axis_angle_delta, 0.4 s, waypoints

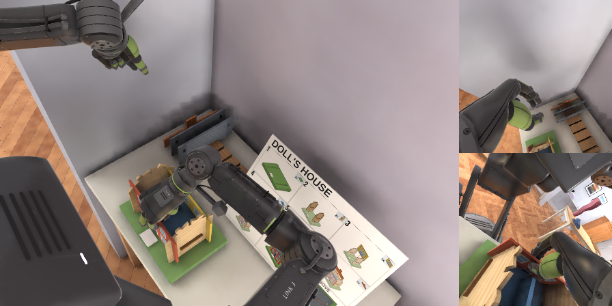R 318 33 913, 3 20 -98, -85 52 8, 2, tips 15 38 124, 24 54 126, 6 55 125, -10 43 56, -22 42 51. L 523 159 1200, 28 -31 -91, -48 -86 15, 17, tips 15 -30 124, 24 -63 126, 6 -63 125, -10 -41 66, -21 -39 60. Base. Camera 7 -214 1744, 56 16 -81, 36 -93 7

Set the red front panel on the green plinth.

right position: -0.1 0.0 -2.0; rotation: 0.50 -0.70 0.50 0.1; gripper: 0.0; thumb: 0.2 1.2 -0.4; index: -0.1 -0.6 -0.2; middle: -0.1 -0.5 -0.3; ring: 0.0 0.0 0.0; little: 0.1 -0.1 0.1
left position: 0.0 0.0 0.0; gripper: 1.8; thumb: 0.0 0.0 0.0; index: 0.0 0.0 0.0; middle: 0.0 0.0 0.0; ring: 0.0 0.0 0.0; little: 0.0 0.0 0.0
